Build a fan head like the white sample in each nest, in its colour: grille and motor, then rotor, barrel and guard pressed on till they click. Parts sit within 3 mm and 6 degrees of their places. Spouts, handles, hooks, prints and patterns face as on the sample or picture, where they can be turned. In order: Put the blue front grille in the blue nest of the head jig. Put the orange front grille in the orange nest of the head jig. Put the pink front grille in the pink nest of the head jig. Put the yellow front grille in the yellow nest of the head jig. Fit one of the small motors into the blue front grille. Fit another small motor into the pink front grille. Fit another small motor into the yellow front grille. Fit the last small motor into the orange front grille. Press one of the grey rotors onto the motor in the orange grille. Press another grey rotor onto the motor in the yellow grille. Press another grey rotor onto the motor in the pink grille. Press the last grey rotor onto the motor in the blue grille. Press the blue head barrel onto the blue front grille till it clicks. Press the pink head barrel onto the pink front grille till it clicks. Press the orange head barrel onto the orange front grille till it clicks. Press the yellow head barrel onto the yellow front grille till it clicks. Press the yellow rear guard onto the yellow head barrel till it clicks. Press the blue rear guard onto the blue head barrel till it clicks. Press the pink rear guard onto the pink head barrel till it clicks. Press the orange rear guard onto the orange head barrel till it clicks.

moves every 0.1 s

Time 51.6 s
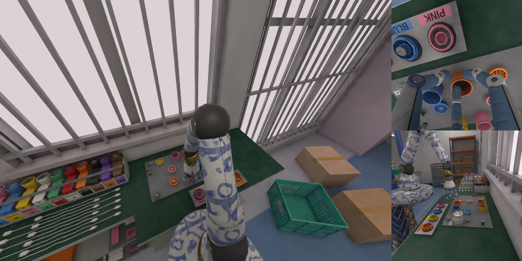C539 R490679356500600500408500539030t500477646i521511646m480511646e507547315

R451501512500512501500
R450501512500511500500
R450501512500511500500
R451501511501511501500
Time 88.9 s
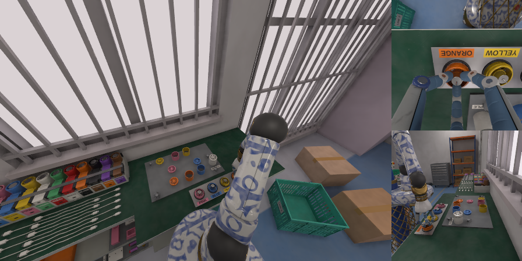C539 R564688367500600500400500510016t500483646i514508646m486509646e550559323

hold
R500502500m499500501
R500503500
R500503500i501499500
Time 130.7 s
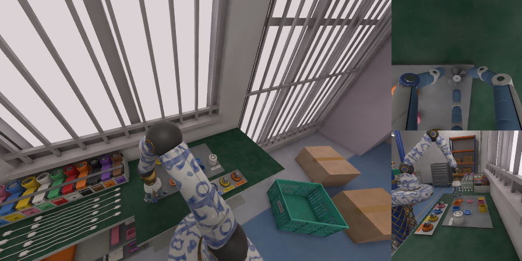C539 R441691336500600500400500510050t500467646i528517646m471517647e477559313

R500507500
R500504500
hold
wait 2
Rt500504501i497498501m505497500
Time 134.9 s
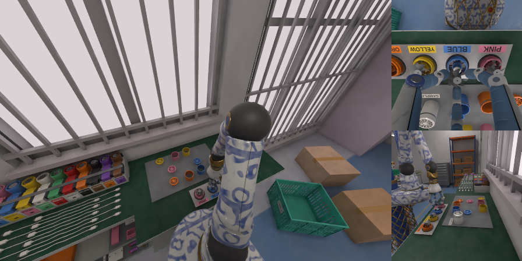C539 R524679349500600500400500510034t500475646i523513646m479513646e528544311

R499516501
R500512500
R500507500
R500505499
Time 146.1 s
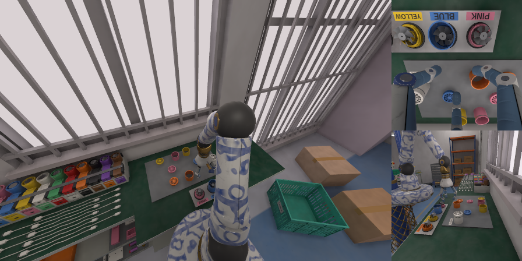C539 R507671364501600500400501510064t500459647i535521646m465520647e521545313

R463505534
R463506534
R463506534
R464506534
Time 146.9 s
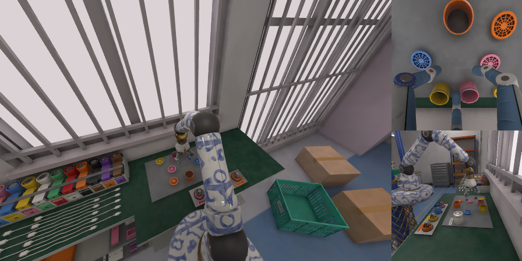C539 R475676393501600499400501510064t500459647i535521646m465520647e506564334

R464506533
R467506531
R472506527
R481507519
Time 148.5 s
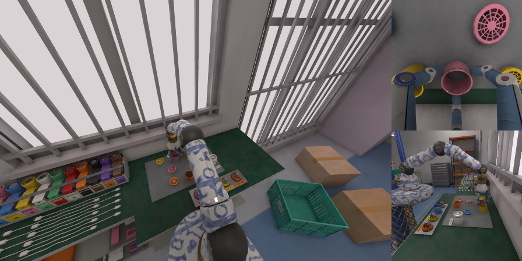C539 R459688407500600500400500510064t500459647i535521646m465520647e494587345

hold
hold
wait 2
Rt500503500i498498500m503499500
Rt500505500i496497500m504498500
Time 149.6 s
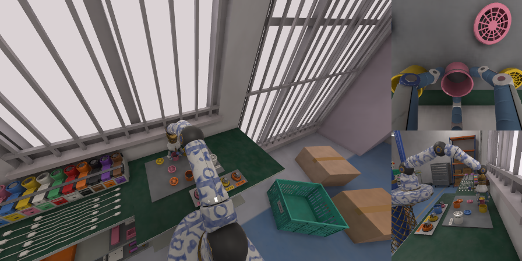C539 R459689407500600500400500510052t500467647i530518647m470518647e494588345

Rt500506498i492495498m509495497
Rt500512496i485491494m516490494
Rt500516494i480488492m520488492
R501499500
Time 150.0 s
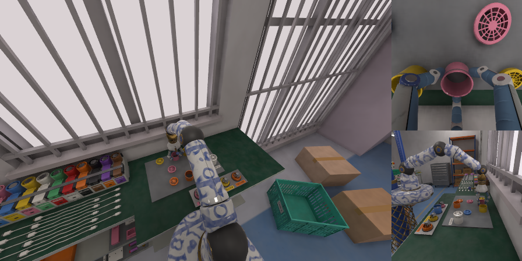C539 R459689407500600500400500510049t500468646i529517646m471517646e494588345

R502494498
R504487494
R509482484
R516479474
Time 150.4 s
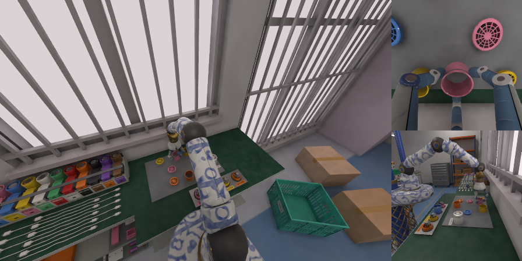C539 R462683402500600500400500510049t500468646i529517646m471517646e496581343

R523481464
R528485457
R530488454
R531490453
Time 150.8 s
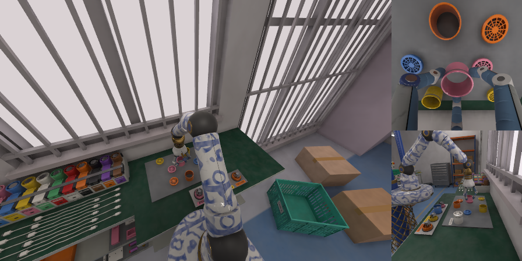C539 R474677384500600501400500510049t500468646i529517646m471517646e504563332

R530493453
R531495452
R531495453
R531495453
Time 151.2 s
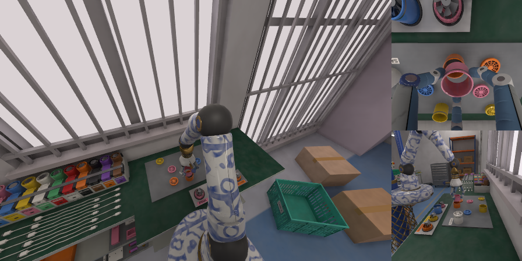C539 R487675364500600501400500510049t500468646i529517646m471517646e510550320

R530496453
R529496453
R528496457
R525498462
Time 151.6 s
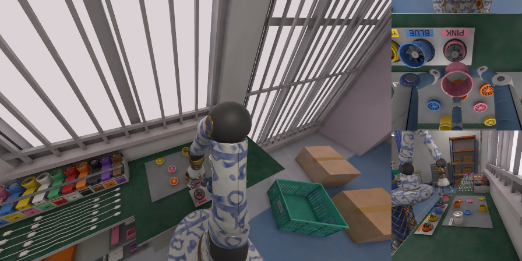C539 R500674345500600501400500510049t500468646i529517646m471517646e516542307

R517502473
R510504484
R505503493
hold
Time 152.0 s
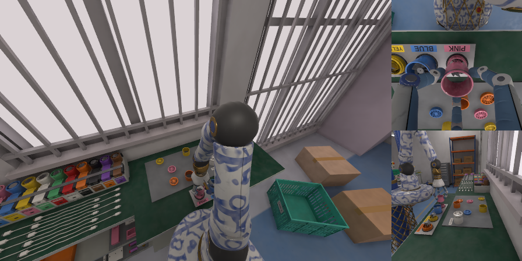C539 R504675339500600500400500510049t500468646i529517646m471517646e518540303

hold
hold
R500507500
R500514500
R500516500
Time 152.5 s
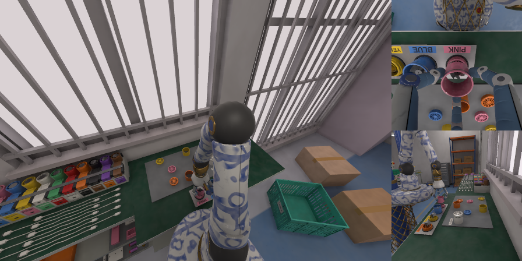C539 R504678339500600500400500510049t500468646i529517646m471517646e517542307

R500514500
R500511499
R500509500
R500506500
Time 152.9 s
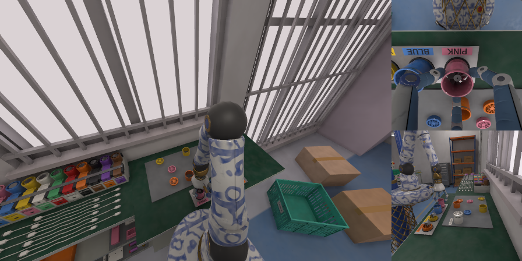C539 R504683338500600500400500510049t500468646i529517646m471517646e515545312

R500504500
R500502500
hold
R500501500
hold
Rt500519493i476485489m525487489
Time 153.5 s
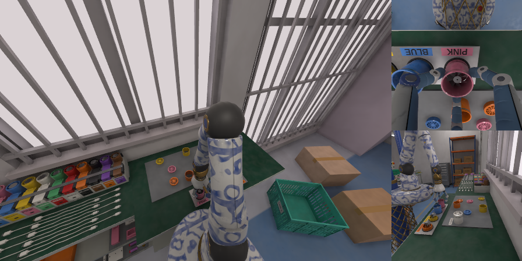C539 R504684339500600500400500510049t500468646i529517646m471517646e515545313

R500503500t500533484i461476474m540478474
R500505500t500543473i451471457m549472457
R500507500t500543472i451471456
R500509500
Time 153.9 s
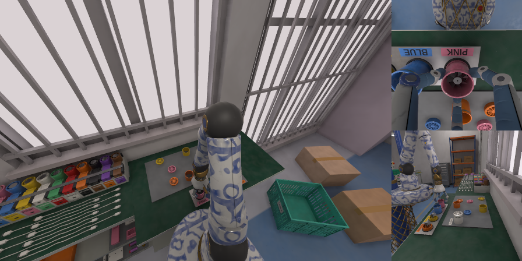C539 R504685339500600500400500510047t500470645i529517645m473517645e514546314

R500511500t500542473
R500511499i451471457m548471458
R500510499
R500512499
hold
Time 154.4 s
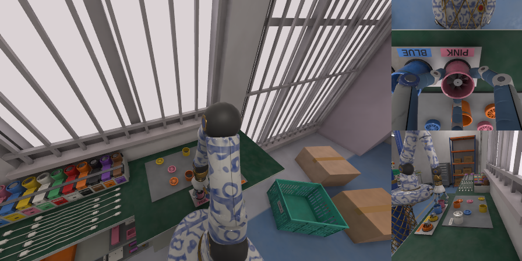C539 R504687339500600500400500510047t500470644i528517644m473517645e514547316

hold
R500506499t500533483i459476473m540475473
R500501499t500512496i484490495m516490495
R500500499t500499500i500500501m500500501
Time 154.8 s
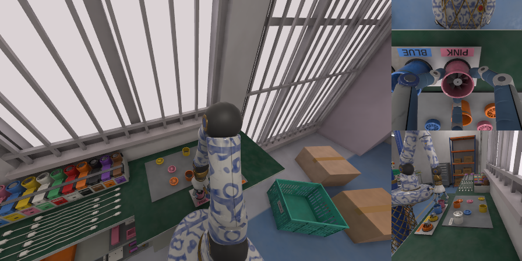C539 R504686339500600500400500510048t500469645i528517645m472517645e514546315

Rt500499500
R500500500t500499500i501501500m500501500
R500499500t500499499m500501499
R500494500t500497499i502501499m498502499
R500487500i502501499
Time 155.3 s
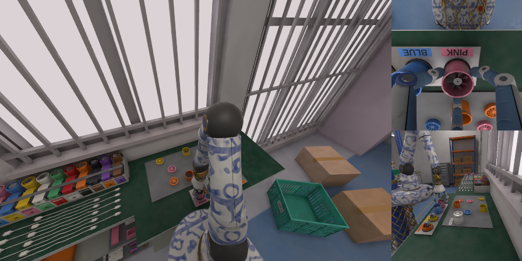C539 R504685339500600500400500510054t500466644i531519646m470519645e515546314

R499476502t500498500
R496471506t500499501i501501500m498500500
R488480520t500497502i502500501m497500501
R480494534t500497502
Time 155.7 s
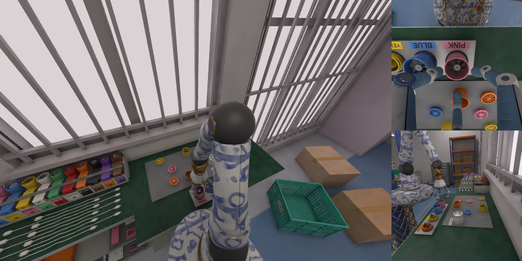C539 R501675343500600500400500510059t500463645i533520645m468520645e517542307

R476504541t500497501i502500501m497500501
R477507541t500498501
R479507537
R481507532
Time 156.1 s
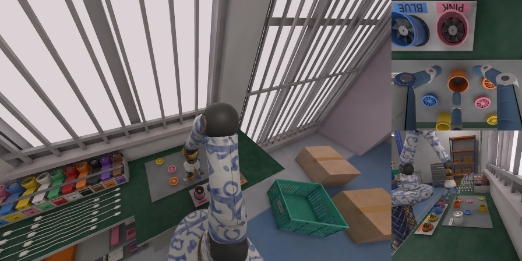C539 R492677359501600499400501510064t500460647i535520646m465520646e513549318

R486508522
R493509512
R498506505
R499502502
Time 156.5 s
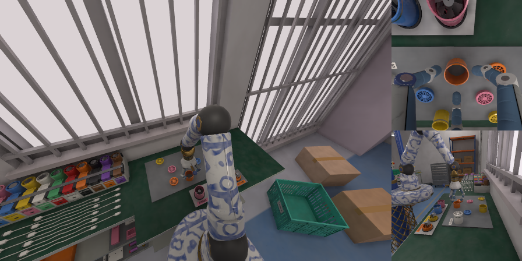C539 R488680366500600500400500510064t500460647i535520646m465520646e511553323

hold
hold
R501508500
R500515501
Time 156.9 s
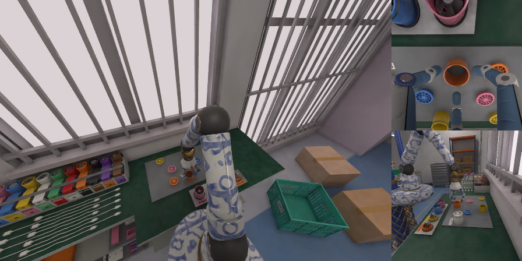C539 R488683366500600500400500510064t500460647i535520646m465520646e510554324

R500517501
R500515501
R500511500
R500508500
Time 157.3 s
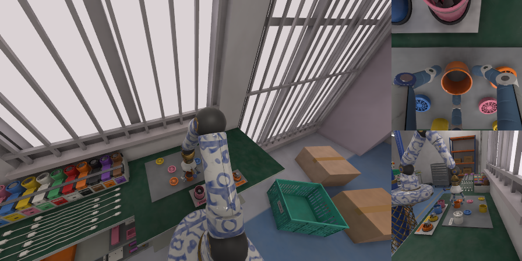C539 R487688366500600500400500510064t500460647i535520646m465520646e509557328

hold
R500501500
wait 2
Rt500505500i496498501m504498501
hold
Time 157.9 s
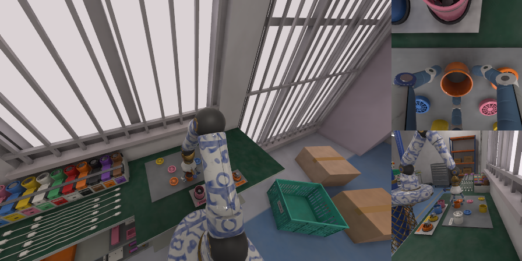C539 R487689367500600500400500510063t500460647i534520646m466520646e508558329

Rt500505500m504498500
Rt500505500i495497500m505497500
Rt500505500i495497500m505497500
Rt500502500i495497500m502499500
Rt500504499i495497498m505497498
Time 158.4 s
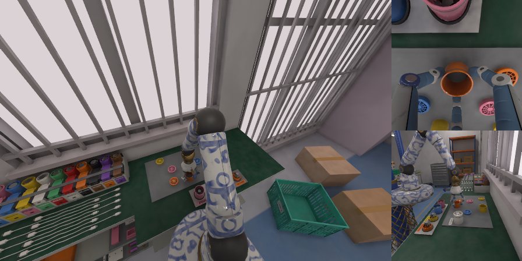C539 R487689367500600500400500510052t500466647i529517647m470517647e508558329

Rt500510497i488493495m513493495
Rt500516495i481489492m520489492
Rt500517494i481489492m520488492
R501497500
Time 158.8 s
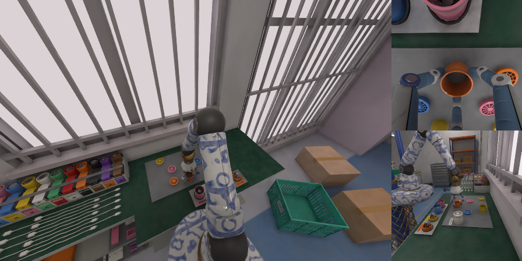C539 R487689367500600500400500510049t500467647i528516646m471517646e508558329

R503491500i481489492
R512484500t500515495
R524480500
R535481500
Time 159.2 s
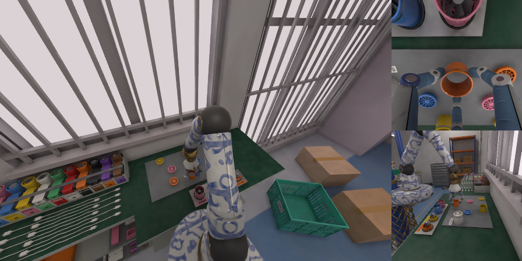C539 R493683367500600500400500510049t500468646i528516646m471517646e513554325

R544484500
R551487500
R553490500
R553492500
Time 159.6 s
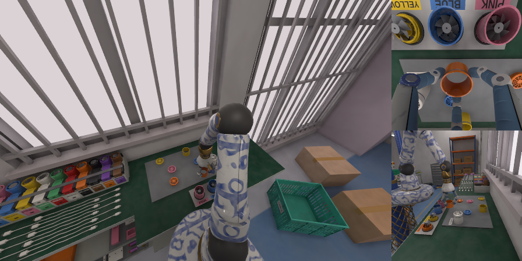C539 R513677367500600500400500510049t500468646i528516646m471517646e525550320

R553494500
R554495500
R554495500
R553495500
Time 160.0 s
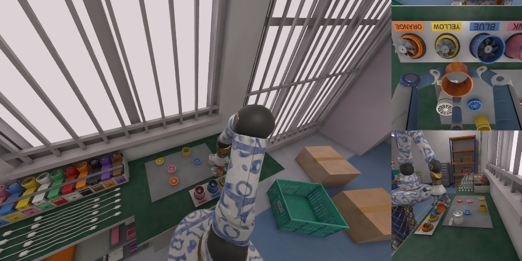C539 R536675367500600500400500510049t500468646i528516646m471517646e536549316

R553496500
R550497500
R546497500
R536499500
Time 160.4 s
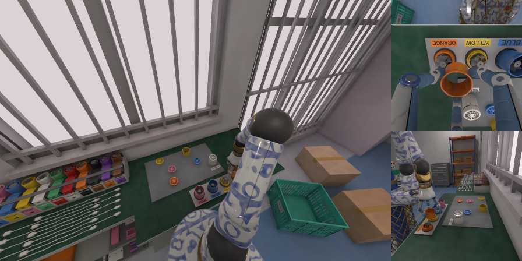C539 R558674367500600500400500510049t500468646i528516646m471517646e546551314

R524503500e508505503
R513505500
hold
R501500500
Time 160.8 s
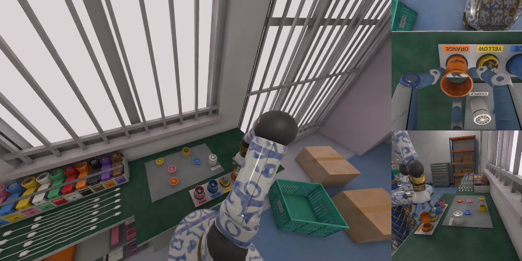C539 R565675367500600500400500510049t500468646i528516646m471517646e549552315

hold
hold
R500507500
R499513500
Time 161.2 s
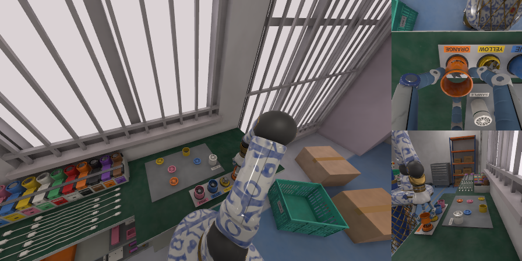C539 R565677367500600500400500510049t500468646i528516646m471517646e549553316

R499516500
R500514500
R500512500m519487492
R500509500
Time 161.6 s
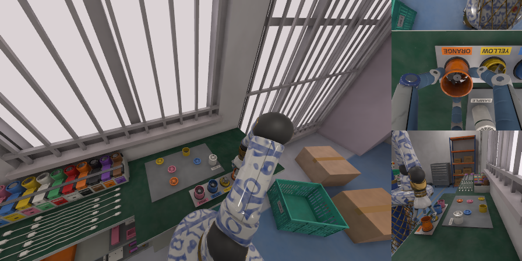C539 R565683367500600500400500510049t500468646i528516646m471517646e551556319

R500506500
R500505500
hold
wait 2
R500503500t500527488i469482483m533480482
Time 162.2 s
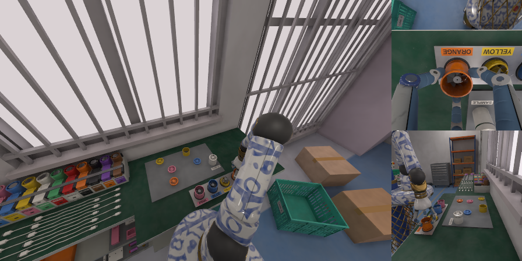C539 R565684367500600500400500510049t500468646i528516646m471516646e551557320

R500505500t500541476i455473464m547472462
R500508500t500544471i451471457m550470455
R500510500m550470455
R500511500
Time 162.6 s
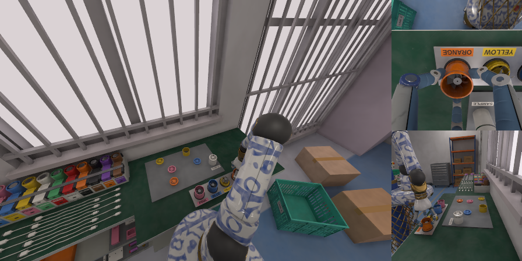C539 R565685367500600500400500510047t500470645i527517645m471517646e551558321

R499512500t500542473i452471457m550470456
R499513500
R499512500
hold
hold
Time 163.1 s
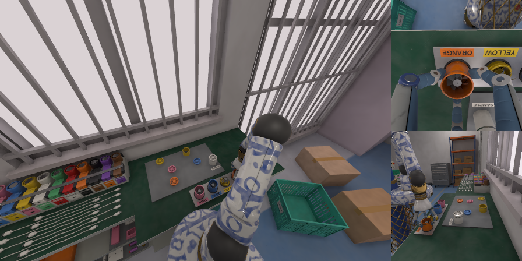C539 R565686368501600501400500510047t500470644i527517645m472518645e552558322

R499506500t500524490i470482485m531482485
R499501500t500501500i499500501m501500501
R500500500t500499500i500500501m500500501
Rt500499500i500501500m499501500
R500500500t500499499i500500499
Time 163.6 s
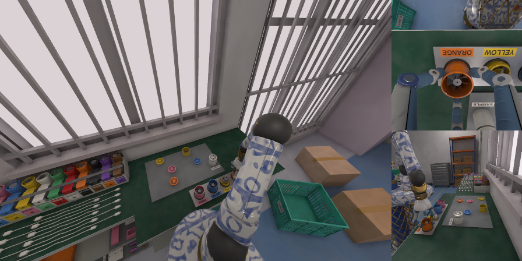C539 R565686367500600500400500510052t500467645i529518646m470519646e552558321

R500498500t500499499i501501499m499501499
R500493500t500495501i505502500m496501500
R499486500t500493501i506502500m495501500
R497475502t500495502i505502501m497501501
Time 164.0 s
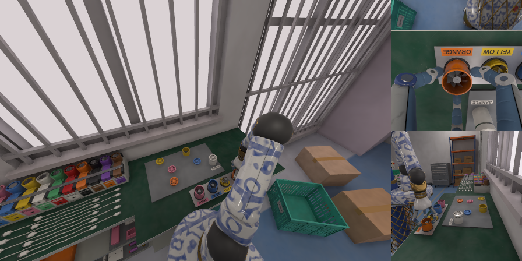C539 R565684367500600500400500510057t500464645i531519646m468520646e551556319

R493467504i503501501
R481468512t500499501i501500501
R468476520
R459487525
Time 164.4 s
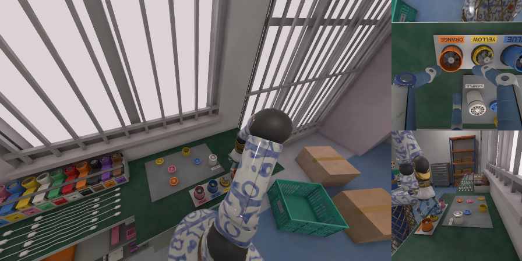C539 R557670372501600500400500510065t500460647i535520647m465521647e544551315

R456495527
R456501527
R455504527
R455505527
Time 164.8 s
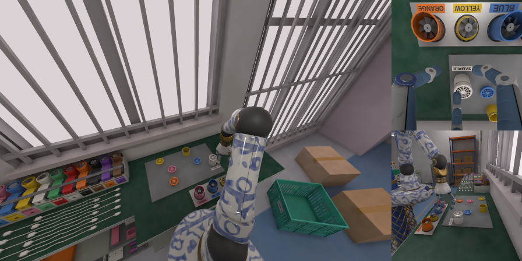C539 R538670383501600500400501510064t500460647i535520647m465521647e536554322

R456506526
R456507527
R456507527
R456507526
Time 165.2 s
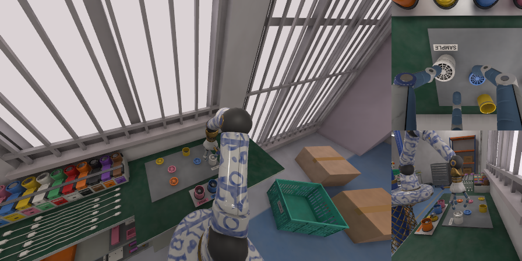C539 R519672395501600499400501510064t500460647i535520647m465521647e528560332

R456507526
R456507527
R456507527
R456507526
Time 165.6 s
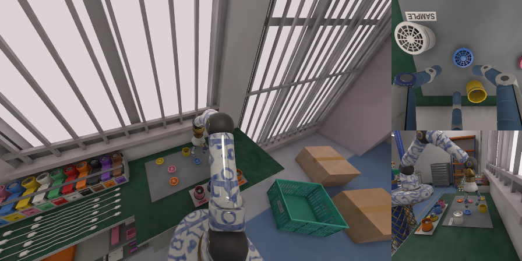C539 R500675406501600499400501510064t500460647i535520647m465521647e518570340

R456506526
R460506524
R466507521
R477508514
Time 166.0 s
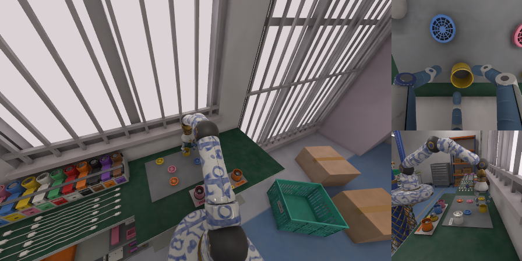C539 R484678415501600499400501510064t500460647i535520647m465521647e508584347

R486508508
R494505504
hold
hold
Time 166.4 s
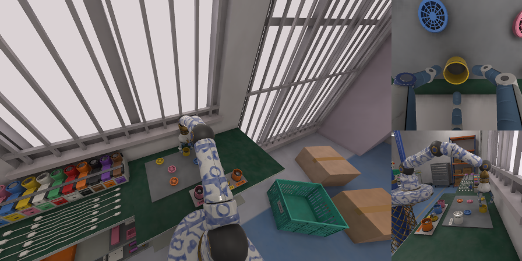C539 R478680419500600500400500510064t500460647i535520647m465521647e505588348

hold
R501507500
R502515499
R502517499
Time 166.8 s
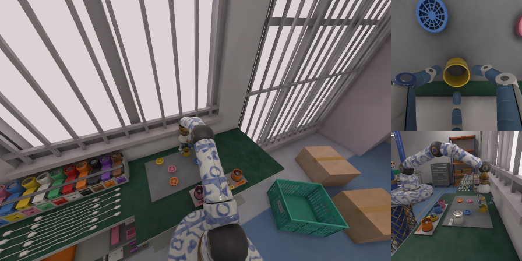C539 R479684418500600500400500510064t500460647i535520647m465521647e505589348

R501515499
R500512500
R500508500
hold
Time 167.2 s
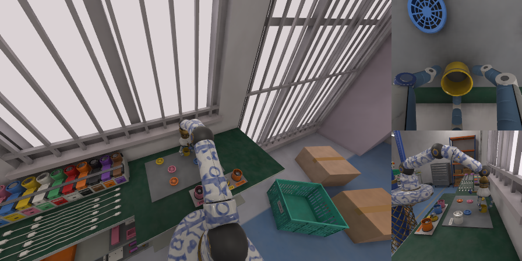C539 R479689418500600500400500510064t500460647i535520647m465521647e505592349

hold
R500500500
hold
Rt500503500i498499500m502498500
Rt500505500i496497500m504497500
Rt500505500i496497500m505497500
